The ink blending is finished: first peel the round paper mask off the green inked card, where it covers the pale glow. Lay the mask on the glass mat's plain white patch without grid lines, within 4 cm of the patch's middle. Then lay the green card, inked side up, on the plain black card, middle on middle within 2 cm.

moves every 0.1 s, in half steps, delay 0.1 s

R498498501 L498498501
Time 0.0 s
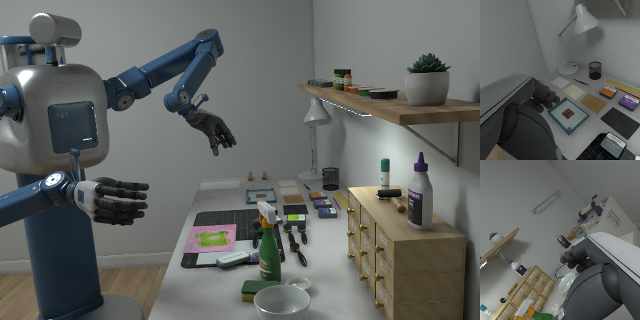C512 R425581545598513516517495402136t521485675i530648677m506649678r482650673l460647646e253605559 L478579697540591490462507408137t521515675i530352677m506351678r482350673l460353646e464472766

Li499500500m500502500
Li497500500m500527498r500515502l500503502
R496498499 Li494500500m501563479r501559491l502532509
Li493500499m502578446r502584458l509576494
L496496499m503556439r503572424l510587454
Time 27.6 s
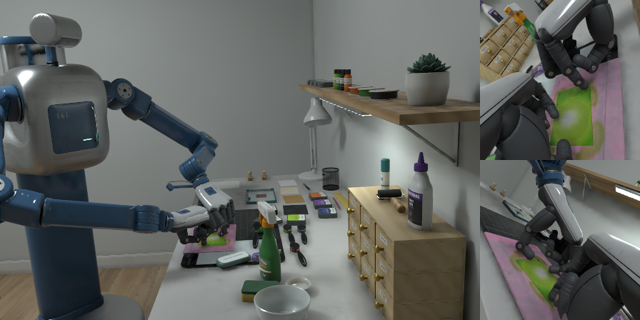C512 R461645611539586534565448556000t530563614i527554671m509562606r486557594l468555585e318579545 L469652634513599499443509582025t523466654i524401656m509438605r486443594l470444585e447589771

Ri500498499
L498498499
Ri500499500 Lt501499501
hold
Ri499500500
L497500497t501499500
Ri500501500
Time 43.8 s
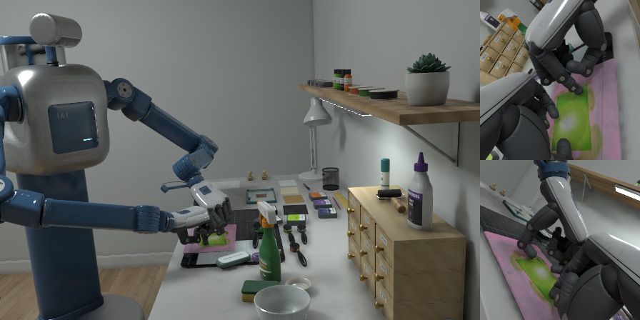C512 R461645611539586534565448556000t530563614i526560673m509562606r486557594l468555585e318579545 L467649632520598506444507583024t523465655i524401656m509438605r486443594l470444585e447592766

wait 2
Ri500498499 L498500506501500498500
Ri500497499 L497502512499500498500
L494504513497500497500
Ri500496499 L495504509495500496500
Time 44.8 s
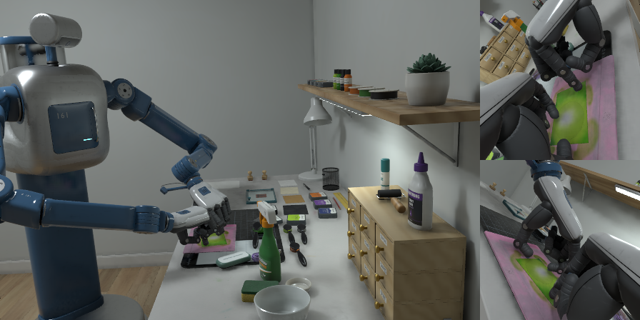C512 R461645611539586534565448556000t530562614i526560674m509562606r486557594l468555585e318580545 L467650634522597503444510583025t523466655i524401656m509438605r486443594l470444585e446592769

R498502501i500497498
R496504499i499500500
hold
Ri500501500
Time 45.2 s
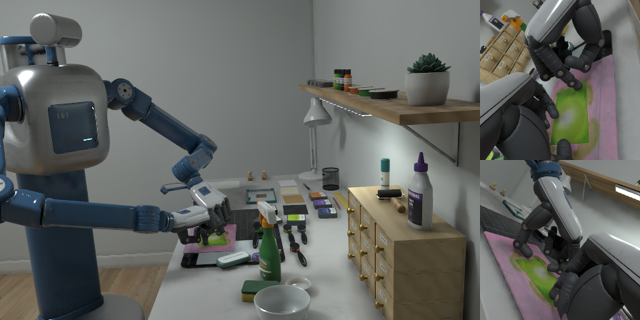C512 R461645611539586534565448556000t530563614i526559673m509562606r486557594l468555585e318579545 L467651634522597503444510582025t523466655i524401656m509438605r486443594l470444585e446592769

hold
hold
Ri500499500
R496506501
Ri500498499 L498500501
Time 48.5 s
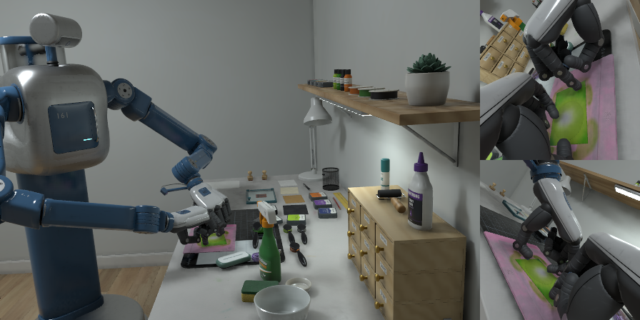C512 R461645611539586534565448556000t530563614i526559673m509562606r486557594l468555585e318580545 L467651634522597503444510582025t524466654i524401656m509438605r486443594l470444585e446592769

R496506499 L499498498
hold
hold
Ri500496498
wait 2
L499498498t500501500
Ri500497498
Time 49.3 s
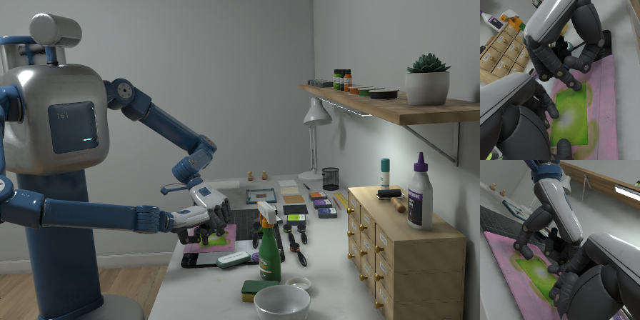C512 R461645611539586534565448556000t530563614i526559673m509562606r486557594l468555585e318580546 L467651633522597503444510582025t524466655i524401656m509438605r486443594l470444585e446593768

hold
hold
L499500498
Ri500496498 Lt500499500
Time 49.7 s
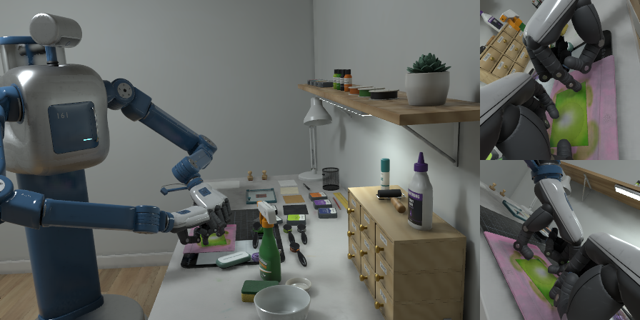C512 R461645611539586534565448556000t530563614i526559673m509562606r486557594l468555585e318580546 L467651633522597503444510582026t523467655i524401656m509438605r486443594l470444585e446593768

Ri501495498
Ri501494498
hold
Ri501494497
Ri501495497 Lt501498501
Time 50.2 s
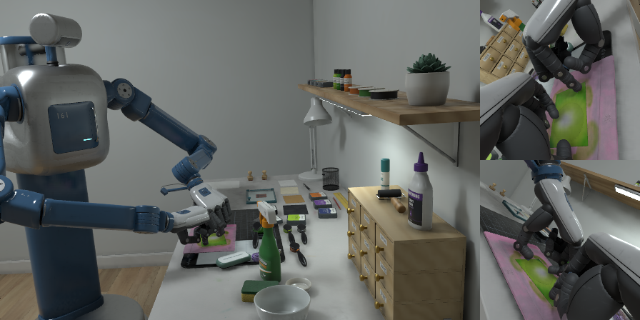C512 R461645611539586534565448556000t530563614i526559673m509562606r486557594l468555585e318580546 L467651633522597503444510583026t523467654i524401656m509438605r486443594l470444585e446593768

Ri501496498 L499498498
hold
hold
R496506501i500496498 Lt501497500
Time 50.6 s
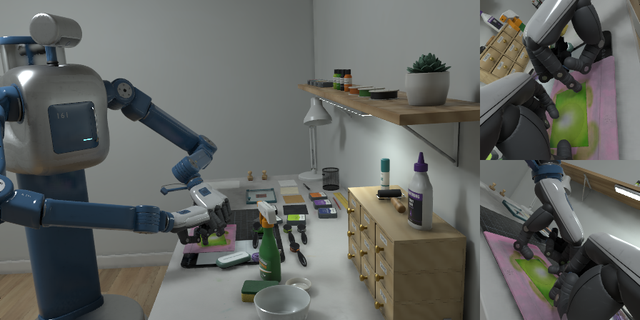C512 R461645611539586534565448556000t530563614i526559673m509562606r486557594l468555585e318580546 L467651633522597503444510583026t523467655i524401656m509438605r486443594l470444585e446593768

hold
Ri500497498
Lt502497499
Ri500497499
Lt502496499
L499498498
hold
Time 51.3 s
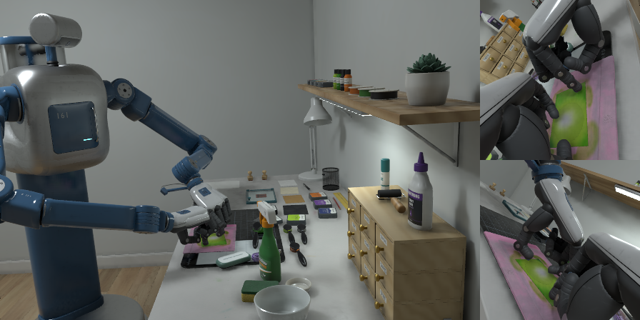C512 R461645611539586534565448556000t530562614i526559673m509562606r486557594l468555585e318580546 L467651633522597503445510583026t523467655i524401656m509438605r486443594l470444585e446593768

Ri500498498
Ri500498499
Ri500499499
hold
Ri499500500 Lt502495499
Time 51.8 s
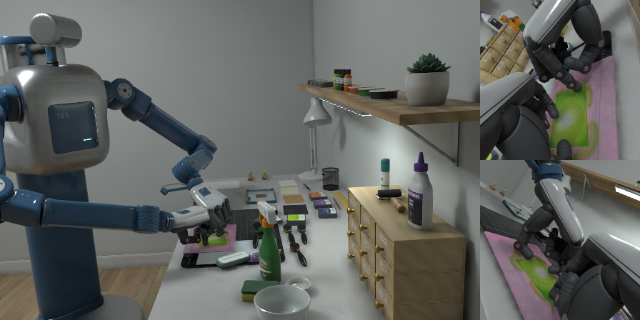C512 R461645611539586534565448556000t530563614i526559673m509562606r486557594l468555585e318580545 L467651633522597503445510583026t523467655i524401656m509438605r486443594l470444585e446593768

hold
Ri500499499
hold
Lt503495499
hold
Ri500498500
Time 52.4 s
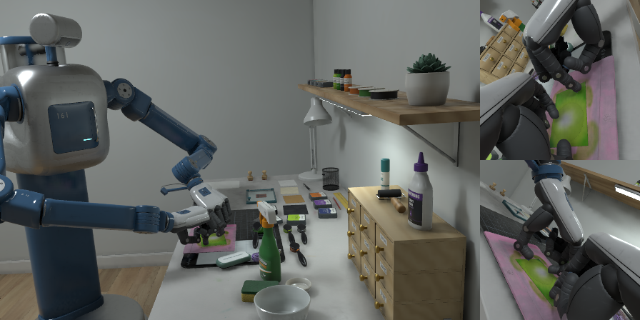C512 R461645611539586534565448556000t530563614i526560673m509562606r486557594l468555585e318580546 L467651633522597503445510583026t523466655i524401656m509438605r486443594l470444585e446593768

Ri500497499
Ri500496499
hold
Lt502495498
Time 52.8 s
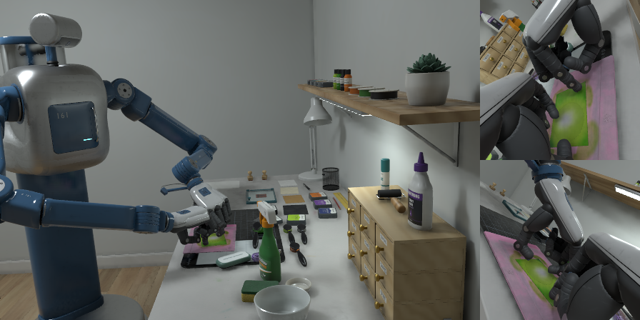C512 R461645611539586534565448556000t530563614i526559673m509562606r486557594l468555585e318580545 L467651633522597503445510583026t524466655i524401656m509438605r486443594l470444585e446593768

Ri500497498
L499496498t501497499
Ri500499499 Lt499503501
hold
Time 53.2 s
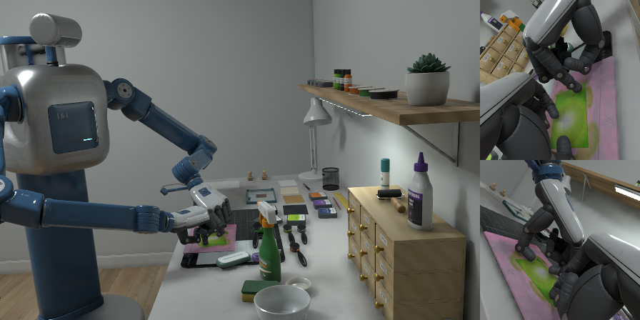C512 R461645611539586534565448556000t530563614i526559673m509562606r486557594l468555585e318580545 L467651632522597503444510583021t525462653i524401656m509438605r486443594l470444585e446593768

Lt498503501
hold
hold
L498498501504500501500t500501500
L498496501506500502500
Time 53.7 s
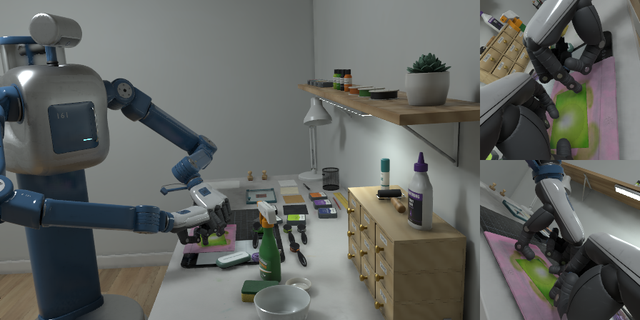C512 R461645611539586534565448556000t530563614i526559673m509562606r486557594l468555585e318580545 L467651632522597503444510582024t523465654i524401656m509438605r486443594l470444585e446593768

Ri500498499 L497496503506498502500
L496498507
L496500507
hold
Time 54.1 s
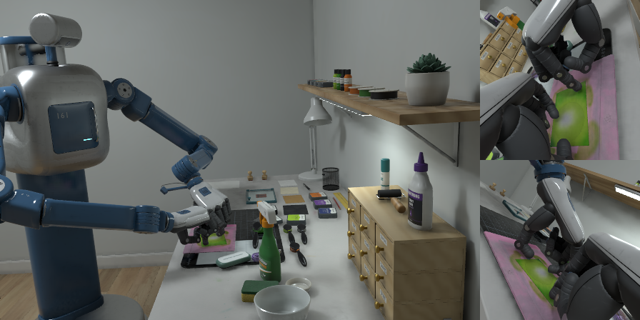C512 R461645611539586534565448556000t530563614i526559673m509562606r486557594l468555585e318580545 L467651633521598507444507582025t523466654i524401656m509438605r486443594l470444585e447593766

Ri500497499
hold
hold
hold
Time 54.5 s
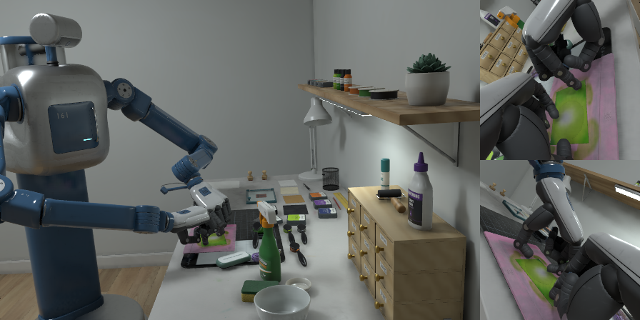C512 R461645611539586534565448556000t530563614i526559673m509562606r486557594l468555585e318580545 L467651634521598507443507582025t523466654i524401656m509438605r486443594l470444585e447593767

Ri500498499 L498498499
Ri500499499 L498500499
hold
L498500499
Ri500499500 L498500499
hold
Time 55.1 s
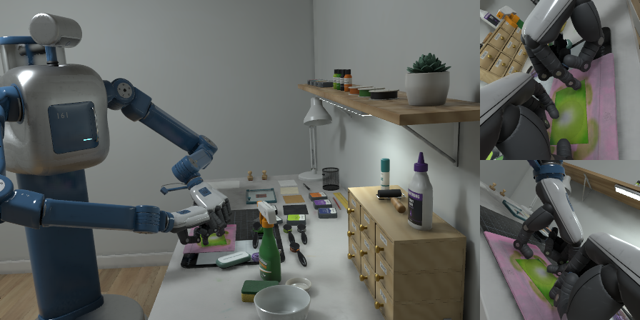C512 R461645611539586534565448556000t530563614i526559673m509562606r486557594l468555585e318580545 L467651634521597507443507582025t523466654i524401656m509438605r486443594l470444585e446593767

Ri500498499 L498500501
Ri500499499 L498500501
L498498499
hold
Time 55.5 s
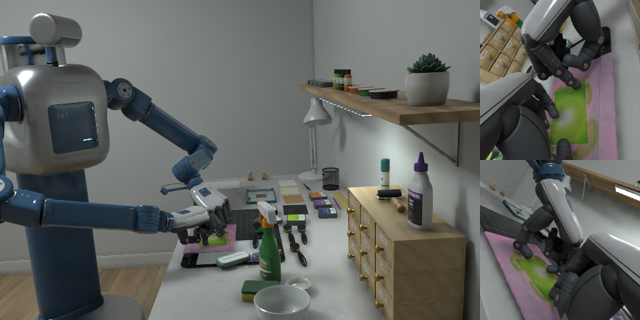C512 R461645611539586534565448556000t530563614i526559673m509562606r486557594l468555585e318580545 L467651634521598507443507582025t523466654i524401656m509438605r486443594l470444585e446593767

Lt500500501
hold
Ri500498499
Ri500497499
hold
Lt500501500
Ri500497498 L499498498
hold
Ri500497499
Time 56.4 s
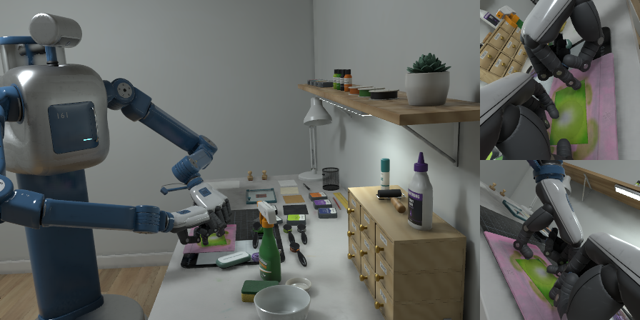C512 R461645611539586534565448556000t530563614i526559673m509562606r486557594l468555585e318580545 L467651634521598507443507582025t523466655i524401656m509438605r486443594l470444585e446593767

Ri500497499
hold
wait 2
Ri500498499
L499500498t501500500
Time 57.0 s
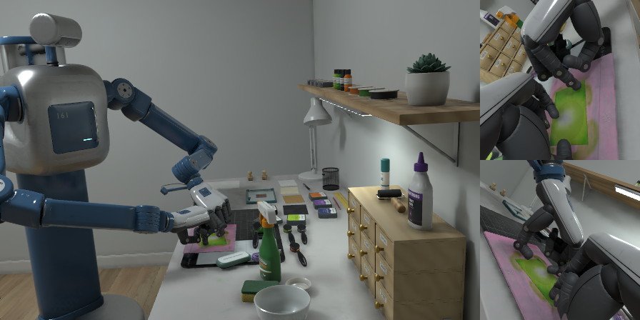C512 R461645611539586534565448556000t530563614i526559673m509562606r486557594l468555585e318580545 L467651633521598507444507582025t523466655i524401656m509438605r486443594l470444585e446593766

hold
Ri500499499 L498498499
Lt501499501
Lt500499501
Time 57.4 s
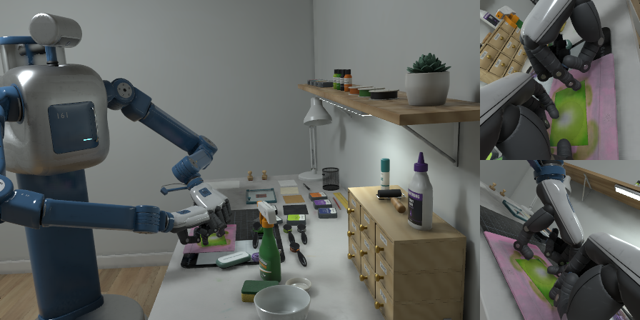C512 R461645611539586534565448556000t530563614i526559673m509562606r486557594l468555585e318580545 L467651633521598507444507582025t524466654i524401656m509438605r486443594l470444585e446593766

hold
Ri500498499 L498500499
Ri500497499 L499500498
hold
Ri500496498
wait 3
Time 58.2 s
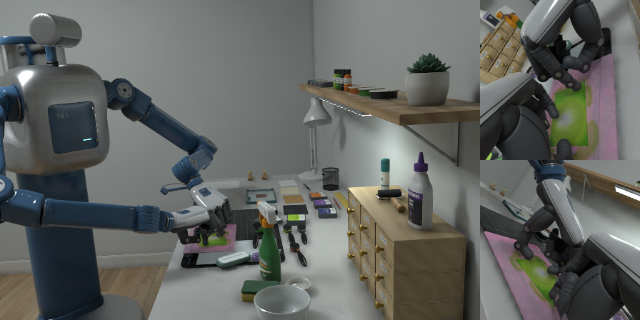C512 R461645611539586534565448556000t530563614i526559673m509562606r486557594l468555585e318580546 L467651633521598507444506582025t524466655i524401656m509438605r486443594l470444585e446593766

hold
Ri501496498
Ri501495498 Lt501500500
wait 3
L499498498
hold
Lt500500499
Ri500496498 Lt500499499
hold
Ri500497498
Lt500498500
Ri500497499
hold
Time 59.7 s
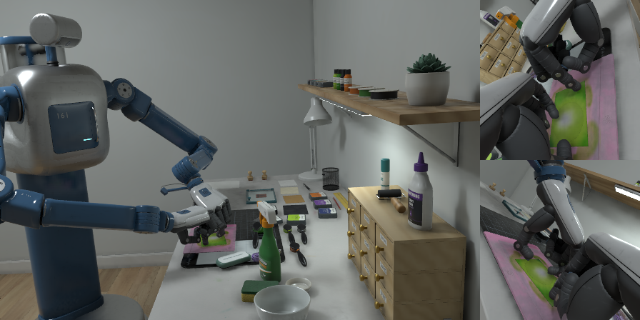C512 R461645611539586534565448556000t530563614i526559673m509562606r486557594l468555585e318580546 L467651633521598507444507582026t523467654i524401656m509438605r486443594l470444585e446593766

Ri500496498 Lt501498500
Ri500497498 L500500500t501497500
hold
Ri500498499
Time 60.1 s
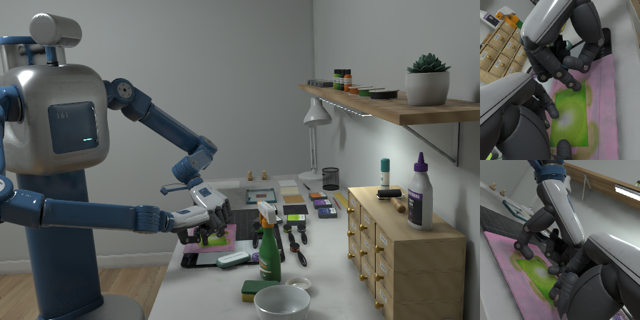C512 R461645611539586534565448556000t530563614i526559673m509562606r486557594l468555585e318580546 L467651633521598507444507582026t523467655i524401656m509438605r486443594l470444585e446593766

hold
Ri500497499 L499498498
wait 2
Lt501497499
Ri500498499 L501496498
Ri500499499
hold
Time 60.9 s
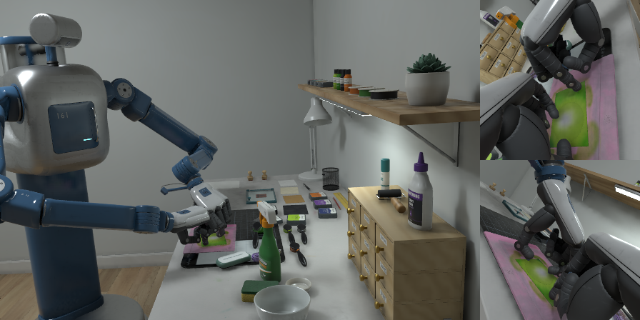C512 R461645611539586534565448556000t530563614i526559673m509562606r486557594l468555585e318580545 L468651633521598507444507582024t524465654i524401656m509438605r486443594l470444585e446593766

L496496499t500501500
hold
L498494501t500502501
hold
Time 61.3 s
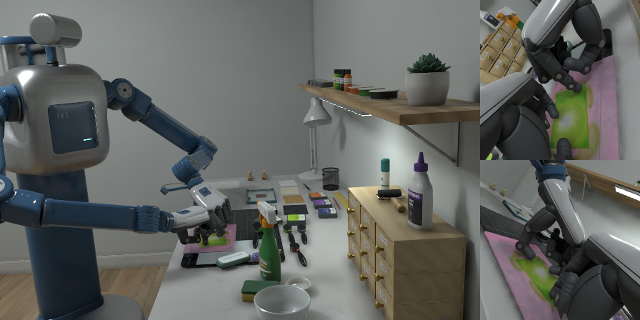C512 R461645611539586534565448556000t530563614i526559673m509562606r486557594l468555585e318580545 L468651632521598507444507582024t524465654i524401656m509438605r486443594l470444585e447594765

Ri500498499
Ri500497499
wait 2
L498498499500502500500
L498498501
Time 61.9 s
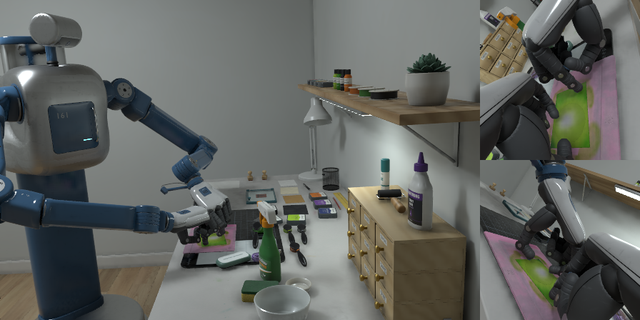C512 R461645611539586534565448556000t530563614i526559673m509562606r486557594l468555585e318580545 L468650633521598507444507582025t524466655i524401656m509438605r486443594l470444585e447593766

L497498503
Ri500498499 L495498505498500499500
L496500505
Ri500499499
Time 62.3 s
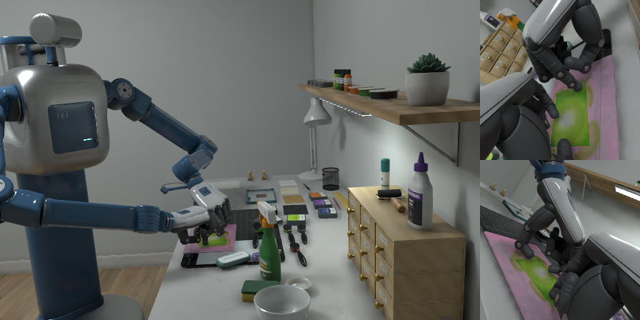C512 R461645611539586534565448556000t530563614i526559673m509562606r486557594l468555585e318579545 L467651633521598506444507583025t524466655i524401656m509438605r486443594l470444585e447593767

hold
hold
L498500499
hold
Ri500498499
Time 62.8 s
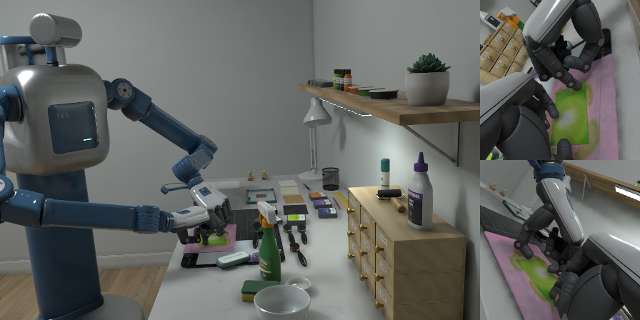C512 R461645611539586534565448556000t530563614i526559673m509562606r486557594l468555585e318580545 L467651633521598506444507583025t524466655i524401656m509438605r486443594l470444585e446593767

Ri500497499 L498500499
hold
Ri500496498 L498498499
hold
hold
Lt499500500
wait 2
Ri501496498
hold
Ri501495498
L496500499
L497500497t501500500
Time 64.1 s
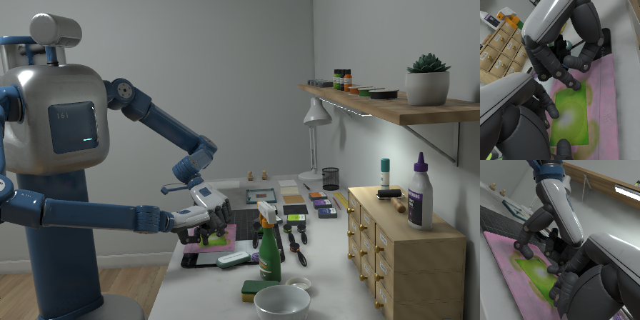C512 R462645611539586534565448556000t530563614i526559673m509562606r486557594l468555585e318580546 L467651633521598506444507583025t523466655i524401656m509438605r486443594l470444585e446593767

Lt501500500
L499500498
hold
Ri500496498
L498500499500500500500
hold
Ri500497498 Lt502500500
hold
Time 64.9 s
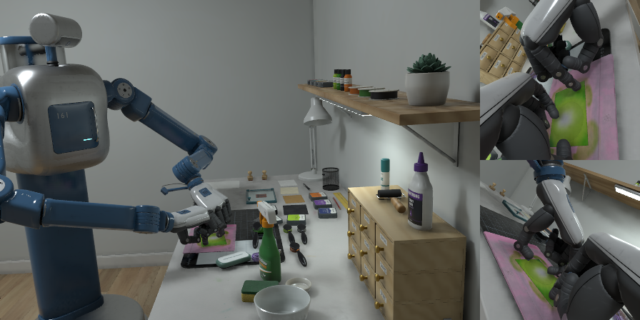C512 R461645611539586534565448556000t530563614i526559673m509562606r486557594l468555585e318580546 L467651633521598506444507583025t523466654i524401656m509438605r486443594l470444585e446593766

Ri500497499 L499498498
Lt502499501
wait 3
Ri500498499
Ri500499499 Lt502498500
Ri499500499 L499500498
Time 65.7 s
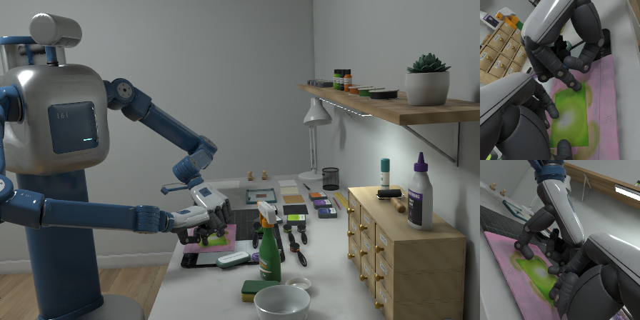C512 R461645611539586534565448556000t530562614i526559673m509562606r486557594l468555585e318580545 L467651633521598506444507583026t523467655i524401656m509438605r486443594l470444585e446593766

Ri499501500
hold
Ri499500500 Lt502497500
Ri499499500
hold
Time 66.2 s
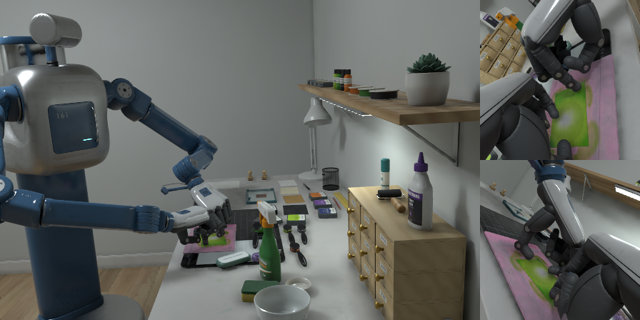C512 R461645611539586534565448556000t530563614i526560673m509562606r486557594l468555585e318580545 L467651633521598506444507583026t523467655i524401656m509438605r486443594l470444585e446593766

L498498499497500497500t502497499
L498498499495500496500
Ri499500500 L496498499493500496500t502496499
Ri499501500 L496496499493500496500
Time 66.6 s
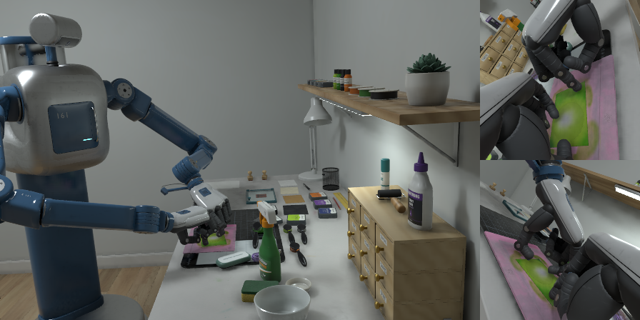C512 R461645610539586534565448556000t530563614i526559673m509562606r486557594l468555585e318579545 L467651633522597504445509583026t523467655i524401656m509438605r486443594l470444585e446593767

Ri499502500
Ri499502500 L500498500499500498500t501499500
Lt499502500
hold
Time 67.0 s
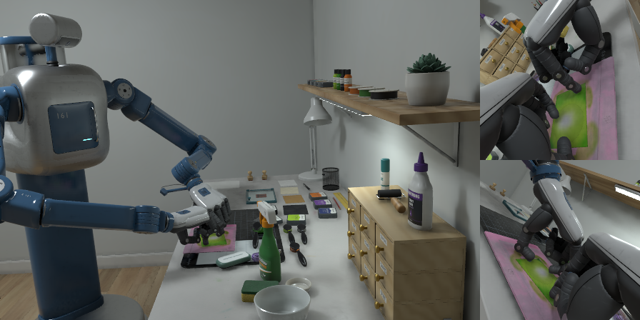C512 R461645611539586534565448556000t530563614i526561673m509562606r486557594l468555585e318580545 L467651632524597501445512583022t525463654i524401656m509438605r486443594l470444585e445593769

Lt498503501
Ri499500500 L498496499504498501500
Ri499499500 L498494501507498504500
Ri500498499 L497494503507498504500
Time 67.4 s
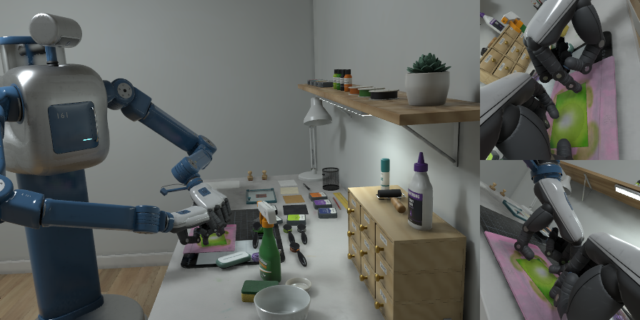C512 R461645611539586534565448556000t530563614i526561673m509562606r486557594l468555585e318580545 L467651633523597503444511583025t523466655i524401656m509438605r486443594l470444585e445593768

Ri500497499 L498496506506500502500
Ri500497499 L496500505504500501500
hold
Ri500497499
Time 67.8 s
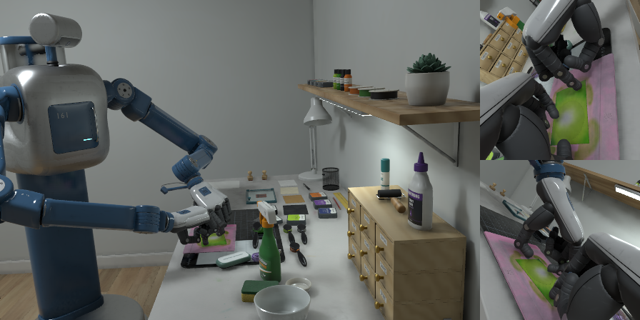C512 R461645611539586534565448556000t530563614i526559673m509562606r486557594l468555585e318579545 L467651634521598507444507583025t523466655i524401656m509438605r486443594l470444585e446593767

hold
Ri500498499
Ri500499499
hold
R496508501i499500500
hold
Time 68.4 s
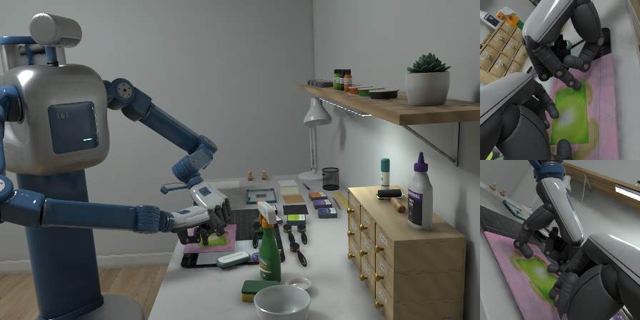C512 R461645611539586534565448556000t530563614i526559673m509562606r486557594l468555585e318579545 L467651634521598507444507583025t523466655i524401656m509438605r486443594l470444585e446593767

hold
R498508501
hold
R498510501
Ri499500500
Ri499501500
hold
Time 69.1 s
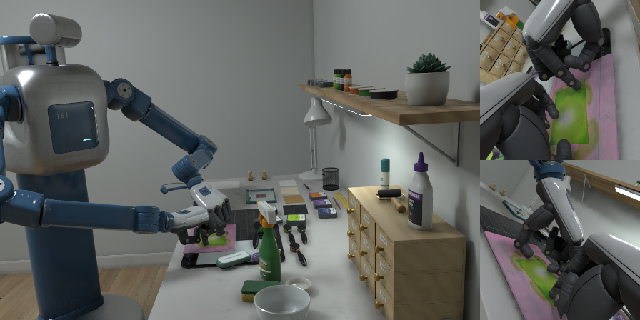C512 R461645611539586534565448556000t530563614i526560674m509562606r486557594l468555585e318580546 L467651634521598507444507583025t523466655i524401656m509438605r486443594l470444585e446593767

Ri499502500
hold
Ri499501500 L498500499
L499500498
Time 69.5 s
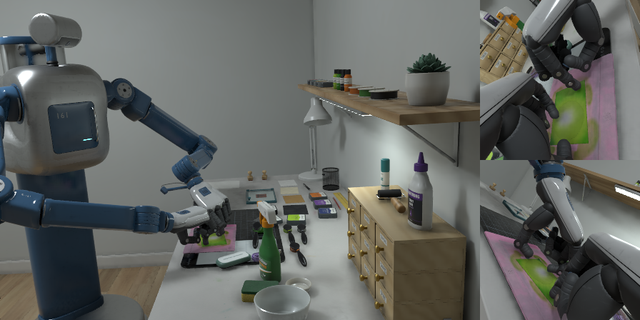C512 R461645611539586534565448556000t530563614i526561673m509562606r486557594l468555585e318580546 L467651634521598507444507583025t523466655i524401656m509438605r486443594l470444585e446593767

Ri499500500 L499502498
Ri499499500 L501502498
Ri500498500 L499504498
Ri500497499 Lt501499500
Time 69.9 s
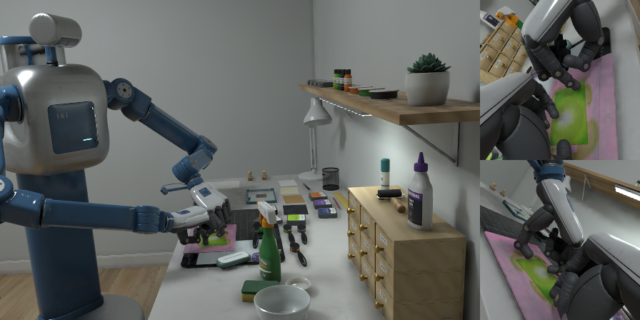C512 R461645611539586534565448556000t530563614i526561674m509562606r486557594l468555585e318580546 L467651633521598507444507583026t523466655i524401656m509438605r486443594l470444585e446593767

Ri500497498
hold
L498500499
Ri500497499
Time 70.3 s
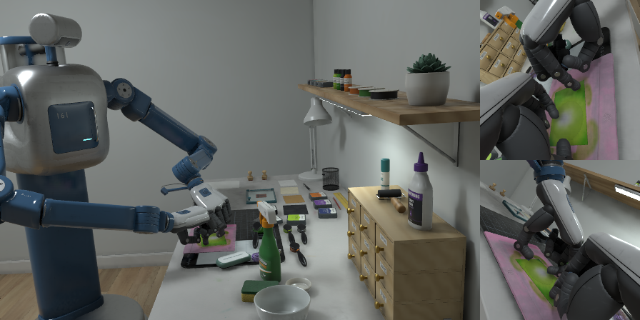C512 R461645611539585534565448556000t530563614i526560673m509562606r486557594l468555585e318580546 L467651633521598507444506583025t523465654i524401656m509438605r486443594l470444585e446593766

R496508501i500496499
Ri500495498
hold
L499502498t501500501
hold
Ri500497498 Lt501500501
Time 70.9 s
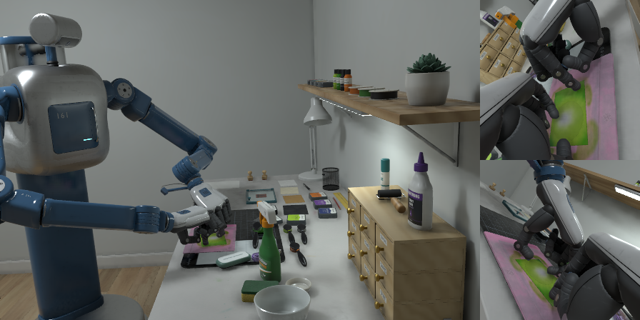C512 R461645611539586534565448556000t530563614i526559673m509562606r486557594l468555585e318580546 L467651633521598507444506583025t523466654i524401656m509438605r486443594l470444585e446594766

hold
Lt502500501
hold
Ri501495498
hold
Ri501494498 L499502498t502499501
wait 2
